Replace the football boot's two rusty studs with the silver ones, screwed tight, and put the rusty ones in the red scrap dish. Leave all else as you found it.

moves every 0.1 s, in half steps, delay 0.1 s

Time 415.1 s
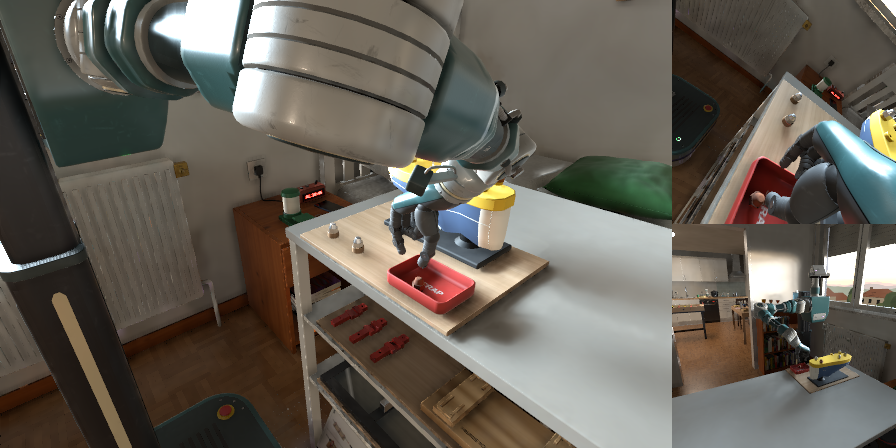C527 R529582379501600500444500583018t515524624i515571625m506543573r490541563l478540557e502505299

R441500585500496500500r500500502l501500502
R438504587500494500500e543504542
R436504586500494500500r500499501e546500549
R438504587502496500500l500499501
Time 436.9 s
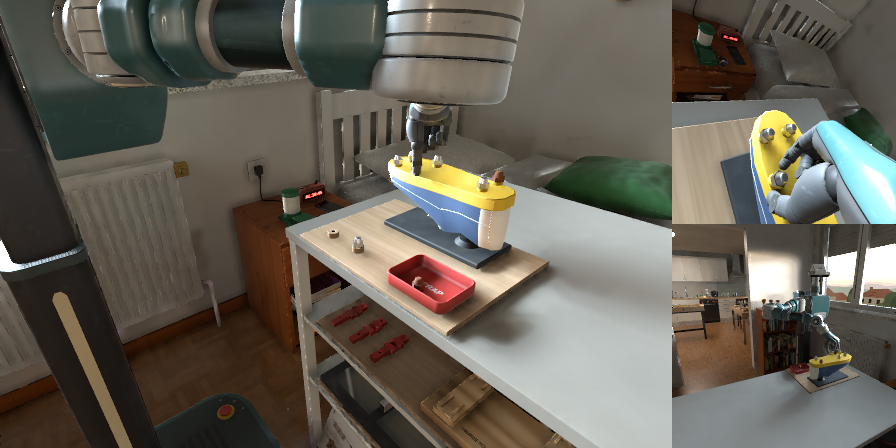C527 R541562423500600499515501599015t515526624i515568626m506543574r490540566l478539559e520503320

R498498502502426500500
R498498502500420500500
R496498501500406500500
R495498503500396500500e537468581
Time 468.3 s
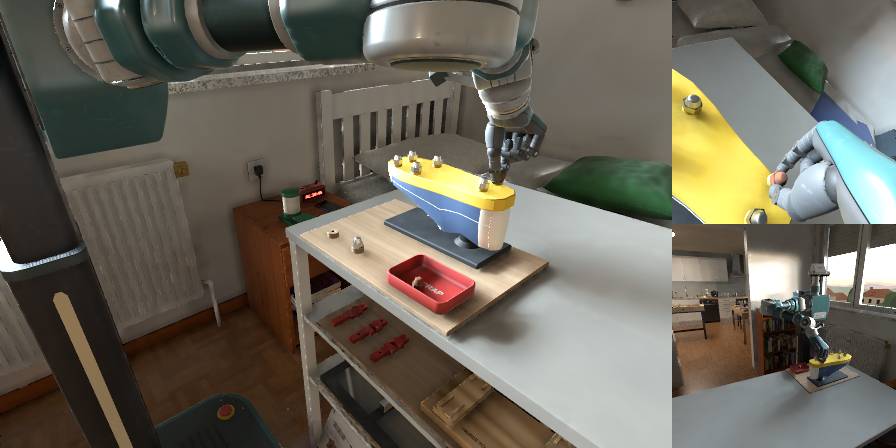C527 R573561405501600499565500576004t515533624i516560626m507545563r490542556l478542551e517496317

R496498499502432500500
R498498500500430500500
R498496502500422502500
R498496502500414502500
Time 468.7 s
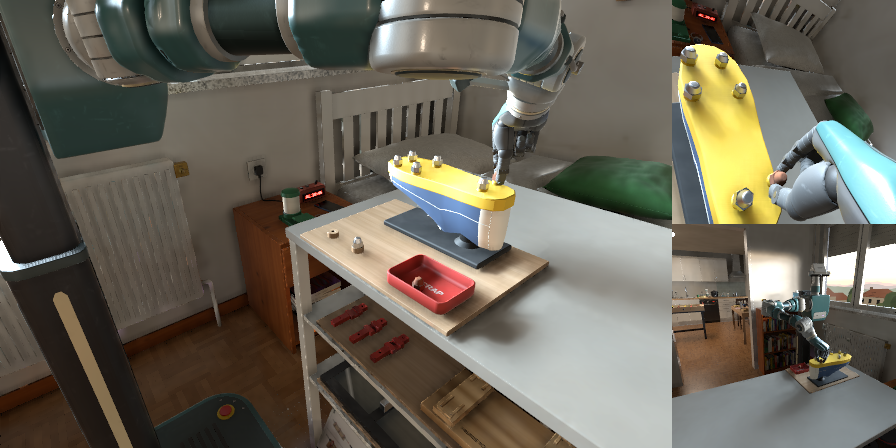C527 R573561405501600499518501598004t515533624i516560626m507545562r490542556l478542551e519498319

R496498501500404502500
R496498501500396502500
R496498501500390502500e537528612
R496498499500388500500
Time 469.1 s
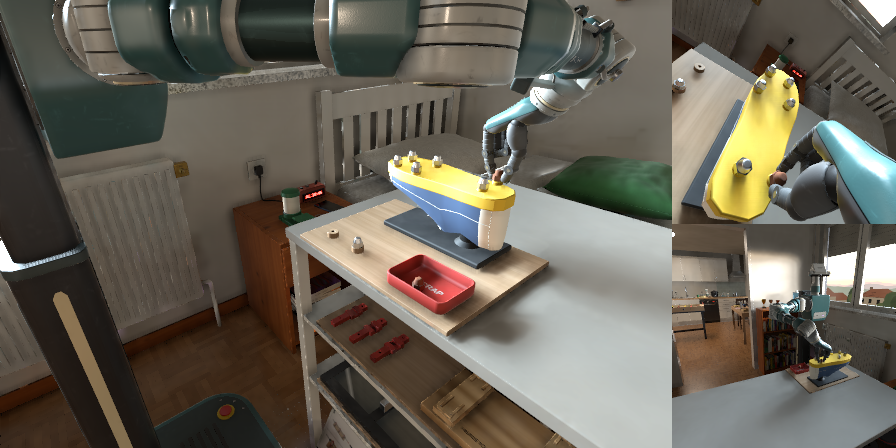C527 R573561406500600500447501585004t515533624i516560626m507545562r490542556l478542551e526502333

R496498499500406500500t501508498i502490497e525504614
R496498499498434500500t499500500i500499500
Rt500499500i500501500
R496498499498510500500t499499500i499502500
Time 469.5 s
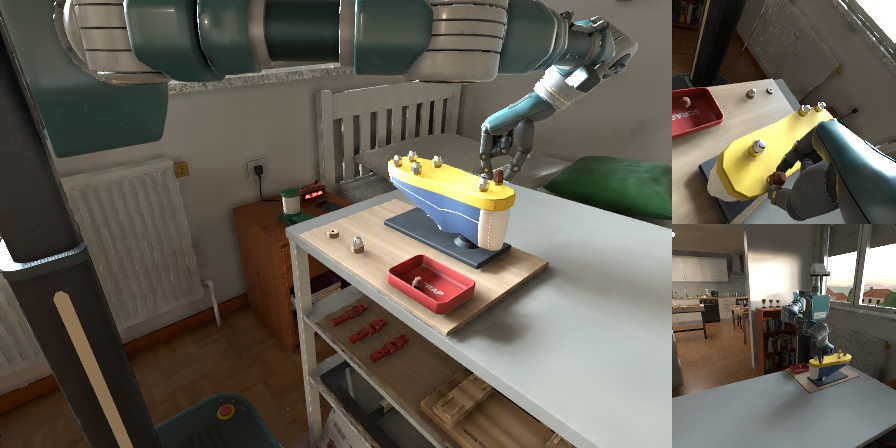C527 R573561406500600500408500539006t515532625i516561626m507545562r490543556l478542551e531504354

R498498498498546500500t500498500i500502500
R498498500500578500500t500498500i500502500
R496498499500596500500t500494500i500507499m500499504r500500503l501498502e479496401
R496498499500600500500i499507499r500499504l500499503
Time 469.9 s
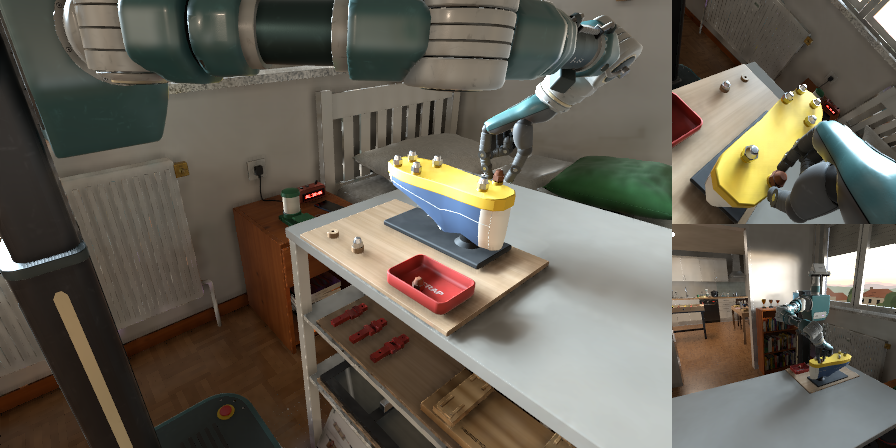C527 R573561406500600499431501573010t515529625i516564626m507545562r490542556l478542551e529504345

R496496501502600498500t500497500i499506499m500499508r500498507l501498506
R498496502502602498500i500501500m500499507l500499504
R496496501502596498500i500498500m499500506r500500504e467484431
R496496501502584498500m499500503r500500502l500500502
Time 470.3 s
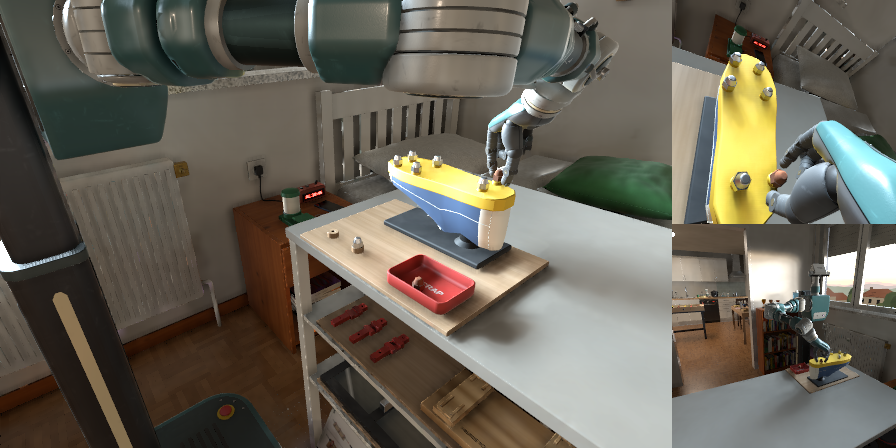C527 R573561405500600499499501600016t515525625i515570626m507543571r490540563l478540557e522502325

R496498501502578498500m500500502r500500502
R496500501502574500500
R496498501502572500500r500500502l500500501
R496498501500572500500
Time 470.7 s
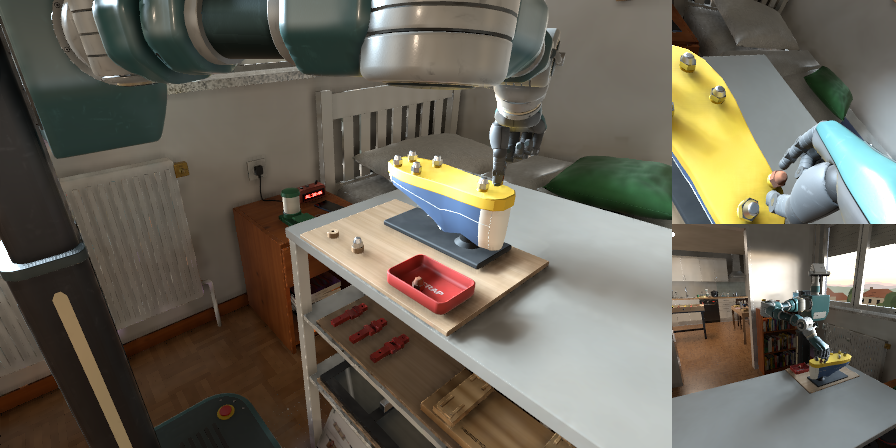C527 R573561405500600500554500584015t515525625i515569626m507543574r490541565l478540558e517499316

R496498501500576500500
R496498501500582500500l501499501
R496500501498588500500
R498500502498594500500
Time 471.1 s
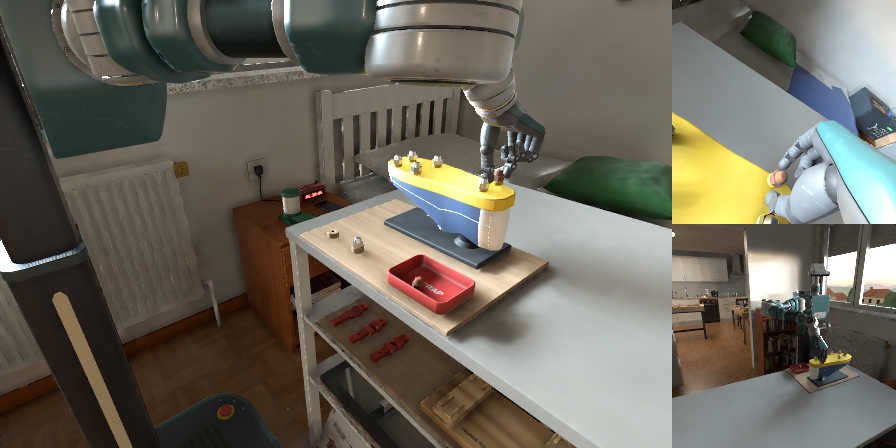C527 R573561405500600500592500540015t515525625i515569626m507543574r490541566l479539559e518499318

R498498502498600500500
R498498500498602500500t500502500i500499500
R496500499498586500500t500506500i500493500
R496500499498560502500t500506500i501489500e517516552
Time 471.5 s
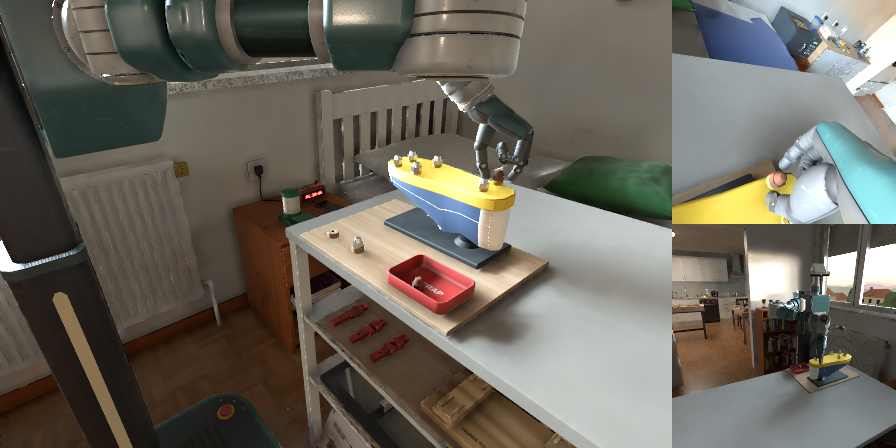C527 R573561405501600501595499469014t515526625i515568626m507543574r490541566l479539560e525500331

R496500499498534502500t500506500i500494500
Rt500506500i501495500
Rt500504499i501495499
R496500501500500500500t501510496i502488496m500500498r500500497l500501498
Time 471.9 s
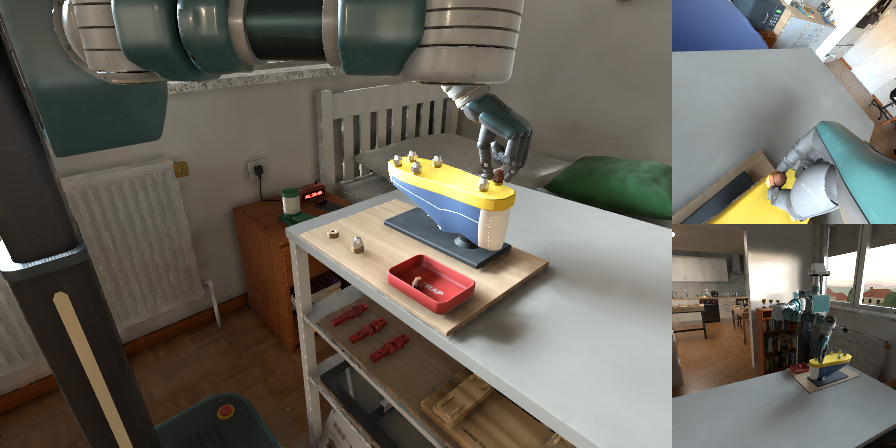C527 R573561405500600500586500449005t515532625i516562626m507543574r490541566l479539560e528502338

Rt502516494i503482493m500500497l500500497
Rt502517494i503481493m500500497l501500497
R496498501500472500500m500500497r500500497l501500497
R496498501500428500500m500500497
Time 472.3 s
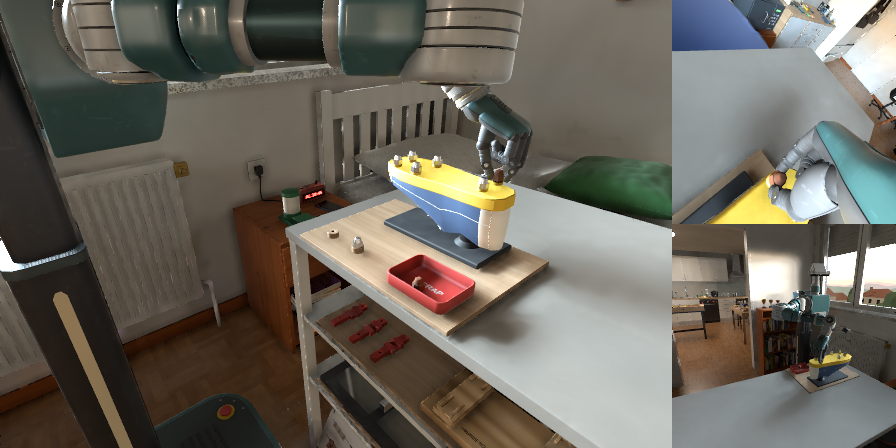C527 R573561405500600500587500451004t515533624i516560626m507543571r491540563l479539557e528502339

R496498499502398500500m500500497r499500497l500500498
R496498499502390500500m500500497r499500497l500500498
R496498501500396500500e465494431
R495498503502406498500t500515495m500500497r500501497l500501498
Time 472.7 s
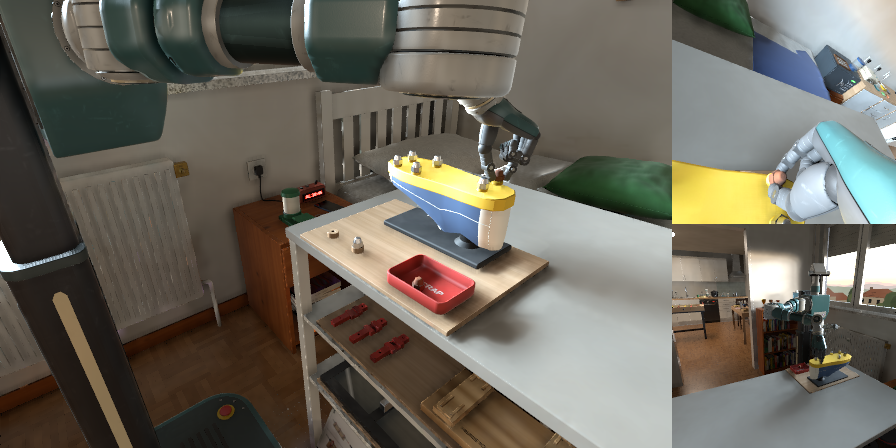C527 R573561405500600499598501522003t516534624i516561626m507543567r490540560l479539554e521502323

R496498501502414500500
R496496501502420500500
R496498501502426500500m500501498r500501498l500501499
R496498501502428500500
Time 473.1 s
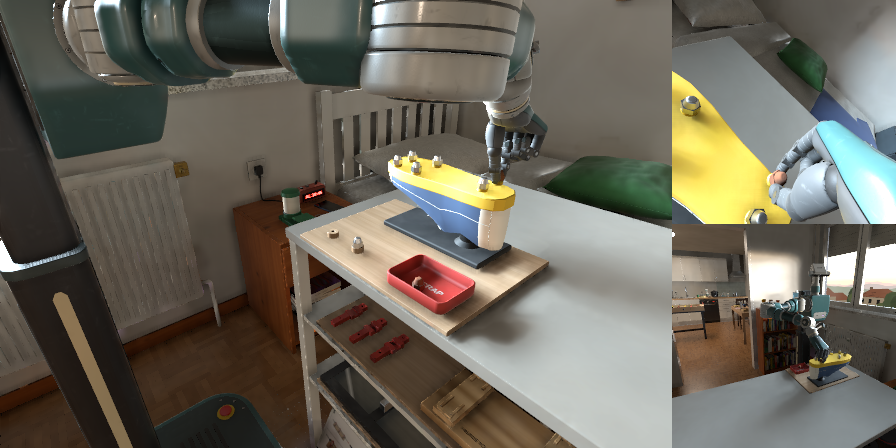C527 R573561405500600499566501575003t515534624i516561626m507543565r490541558l479540552e517501316

R498496502502426500500
R498496502502424500500
R498496502500422498500t502515495m500501499r500501499l500501499
R496498501500412498500
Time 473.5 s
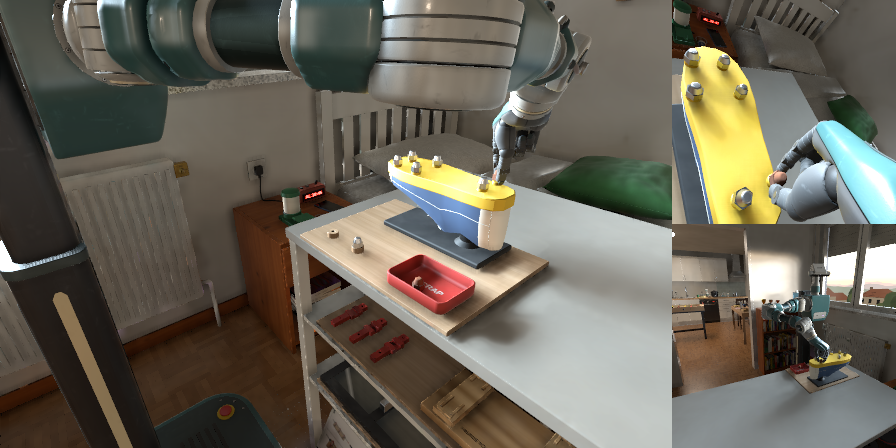C527 R573561405500600499516501599004t515533624i516560626m507545563r490542556l478541551e519503319

R496498501500400500500
R496498501500394500500
R496498501500392500500
R496498499498390500500e535496628
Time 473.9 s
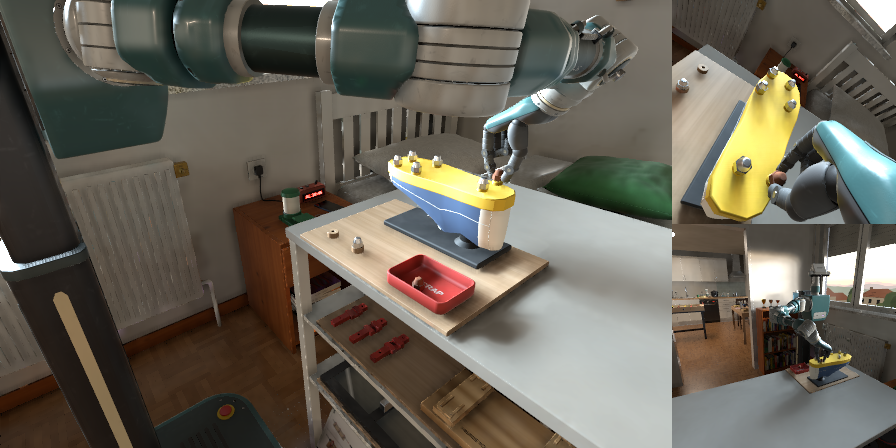C527 R573561406500600500444500583005t516533624i516560626m507545562r490543556l478542551e526507334

R496498499498396500500
R496494499498436498500
R496494499498478498500
hold
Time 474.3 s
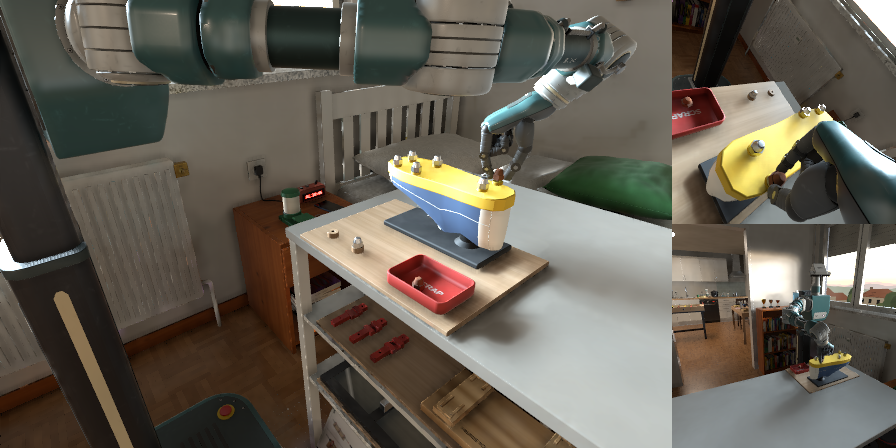C527 R573560406500600501407499538005t516532624i516559626m507545562r490543556l478542550e531506355

R498496498
R498498500498500500500
hold
R496496501
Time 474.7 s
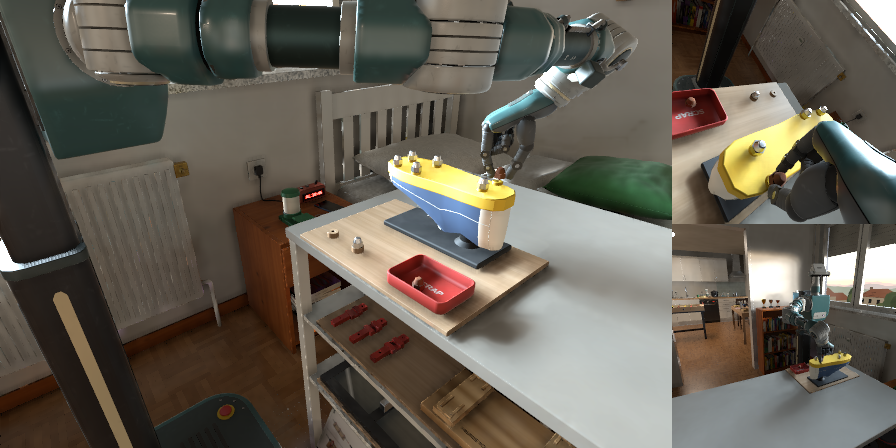C527 R573560406500600500407500537005t516532624i516559626m507545562r490543556l478542550e531506356

R494482499
R492468497
R478460484500508500500e498480463
R463460469500518500500
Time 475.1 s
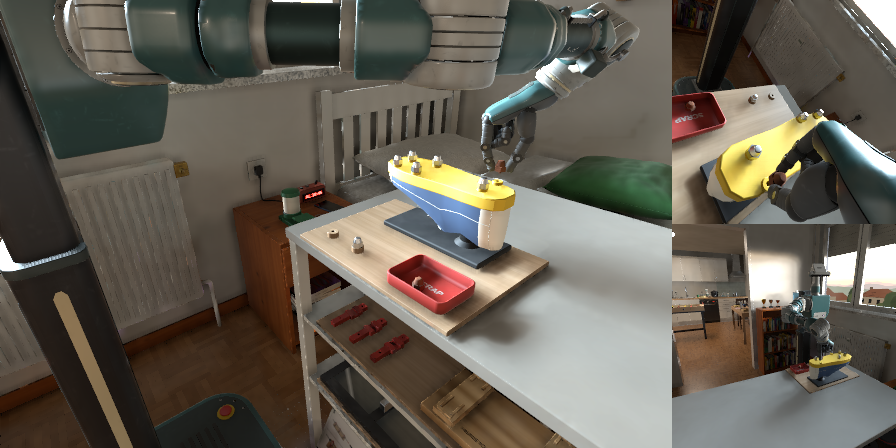C527 R572556406500600500407500538005t516532624i516559626m507545562r490543556l478542550e531505355

R444470450500522500500
R429482439500524500500
R422494436500524502500
R422498438500524502500
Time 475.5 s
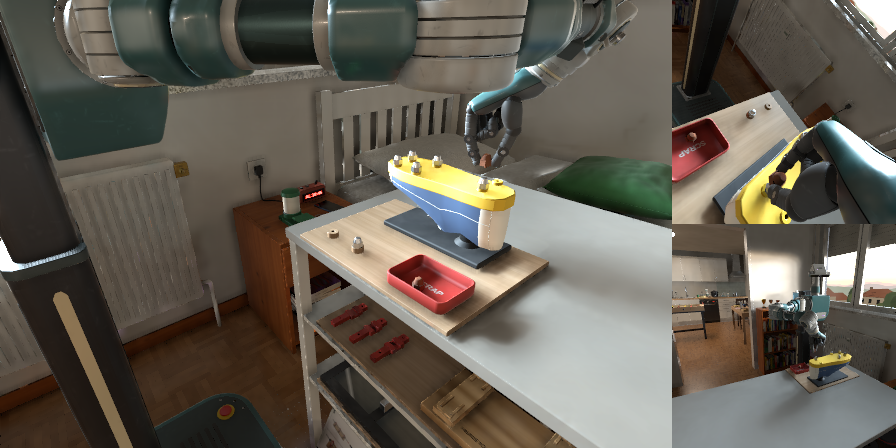C527 R560550394501600500415501553005t516532624i516559626m507545562r490543556l478542550e526502333

R425506438500526502500
R427516439502526500500
R438542447502524500500
R452566461500524502500
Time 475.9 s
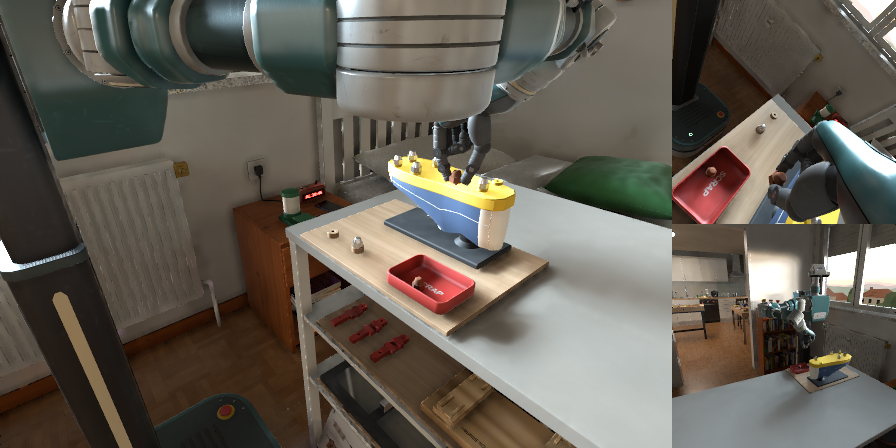C527 R545553381501600500426501568005t516532624i516559626m507545562r490543556l478542550e513502310

R473584479500524502500
R489590492500524500500
R496584497500524500500
R496568499500522500500
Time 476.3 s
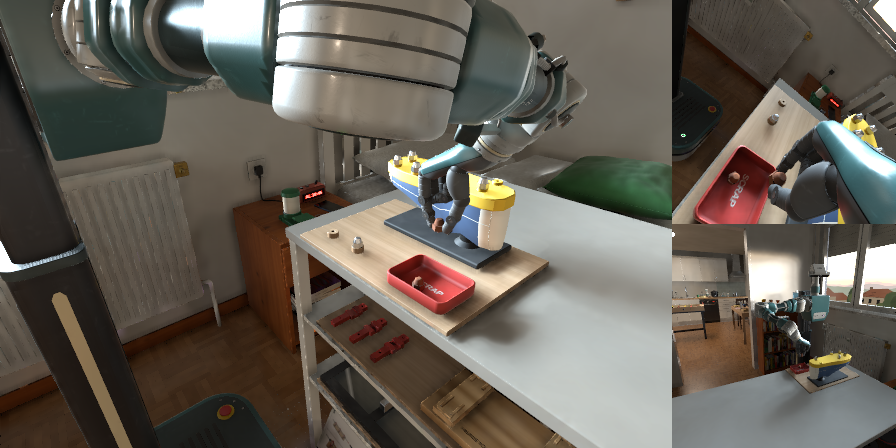C527 R540572376500600499440500580005t516532624i516559626m507545562r490543556l478542550e505503302

R496538499500514498500
R496512499
hold
hold
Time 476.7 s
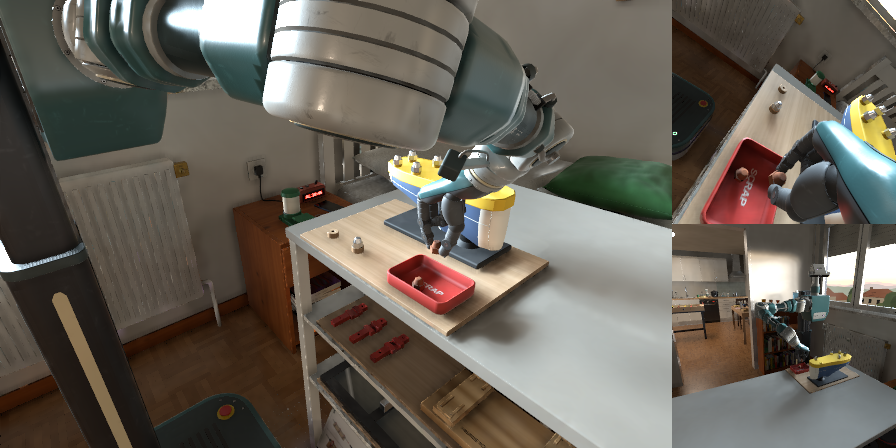C527 R540579376500600499447501585005t516532624i516559626m507545562r490543556l478542550e505504301

hold
hold
hold
R498496502
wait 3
R498528498
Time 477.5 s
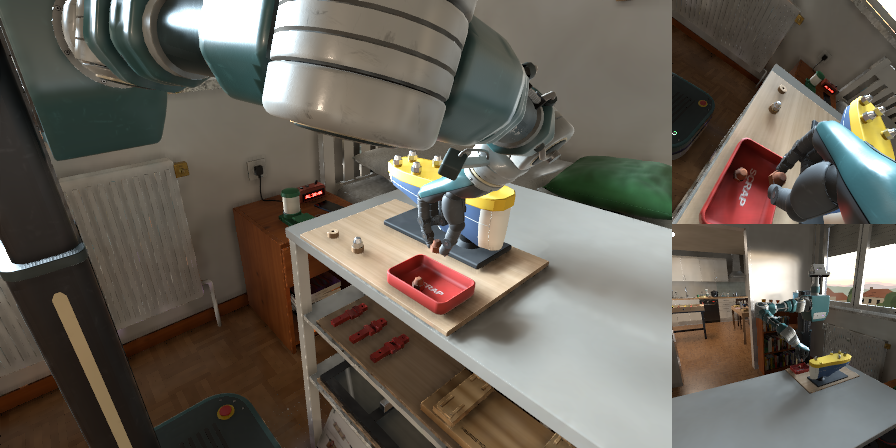C527 R540579376500600500447501584005t516532624i516559626m507545562r490543556l478542550e505504301

R499556496e514506513
R498560498e516506515
R500546500
R498532502
